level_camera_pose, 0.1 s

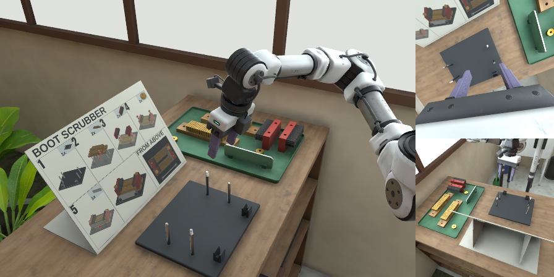R 26 507 728, -21 96 16, 65 1 76, 63. Base. Camera 729, -1 55 83, 100 2 0
R506627432479596516565501576063 B500500500

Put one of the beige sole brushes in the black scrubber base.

R505631445477596518563501577063
